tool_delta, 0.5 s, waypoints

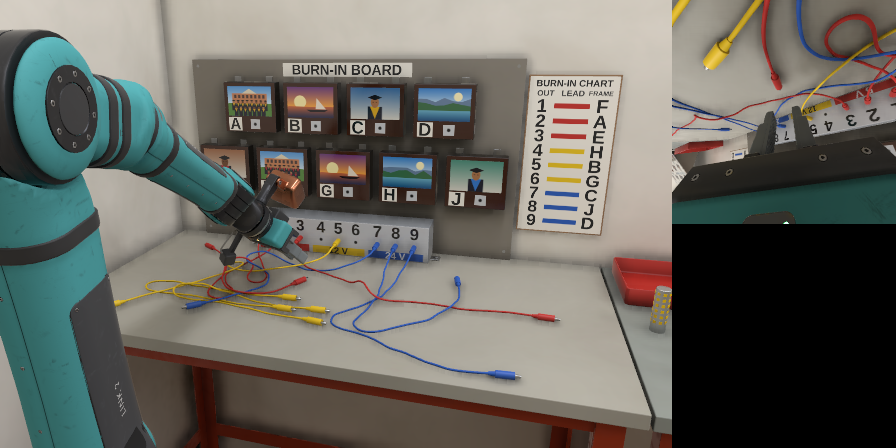R -87 412 1086, 50 69 52, -72 0 70, 24. Camera 1277, 0 30 95, 100 1 0

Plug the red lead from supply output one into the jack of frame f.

R538498533501482500500
